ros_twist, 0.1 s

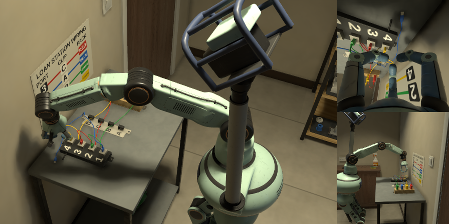R 638 149 112, 8 -31 -95, 98 -16 14, 20, tips 0 -19 132, 15 9 132, -15 9 132. Base. Camera -124 1119 1435, 22 -68 -70, -93 -36 5

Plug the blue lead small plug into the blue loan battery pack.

twist: {linear: {x: 0.027, y: 0.057, z: -0.079}, angular: {x: -0.08, y: 0.00, z: -0.05}}
gripper: {position: 0.014}
thumb: {thumb_x: 0.000, thumb_y: -0.059, thumb_z: 0.044}
index: {index_x: 0.083, index_y: 0.046, index_z: 0.064}
middle: {middle_x: -0.083, middle_y: 0.046, middle_z: 0.065}
cmd_vel: {linear: {x: 0.000, y: 0.000}, angular: {z: 0.00}}
